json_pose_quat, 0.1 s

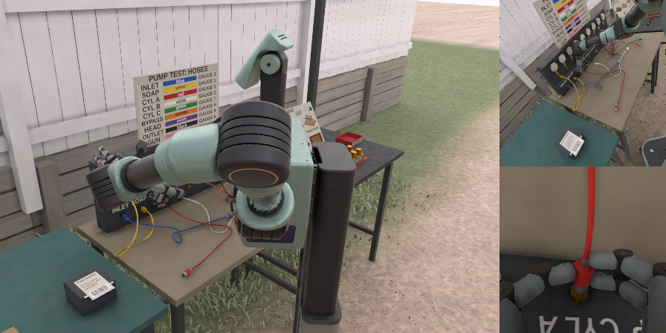R 476 -625 52, 21 -12 -97, 50 87 0, 11, tips 0 -15 129, 12 13 130, -12 13 130. L 353 98 553, 4 -94 -34, -91 11 -40, 126, tips 0 102 126, 12 -103 129, -12 -103 129. Base. Camera 101 979 981, 0 -91 -42, -100 -1 3
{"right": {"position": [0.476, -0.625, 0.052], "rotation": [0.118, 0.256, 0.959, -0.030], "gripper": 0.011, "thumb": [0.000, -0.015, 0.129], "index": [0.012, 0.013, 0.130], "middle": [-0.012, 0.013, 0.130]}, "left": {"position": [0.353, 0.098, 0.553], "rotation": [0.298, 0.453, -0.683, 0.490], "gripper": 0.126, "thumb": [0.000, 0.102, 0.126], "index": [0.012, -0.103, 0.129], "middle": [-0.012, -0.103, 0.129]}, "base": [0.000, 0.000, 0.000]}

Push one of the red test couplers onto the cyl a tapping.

{"right": {"position": [0.481, -0.629, 0.053], "rotation": [0.119, 0.256, 0.959, -0.031], "gripper": 0.000, "thumb": [0.000, -0.002, 0.121], "index": [0.012, 0.002, 0.124], "middle": [-0.012, 0.001, 0.124]}, "left": {"position": [0.352, 0.099, 0.553], "rotation": [0.299, 0.453, -0.682, 0.490], "thumb": [0.000, 0.102, 0.125], "index": [0.012, -0.103, 0.128], "middle": [-0.012, -0.103, 0.128]}}
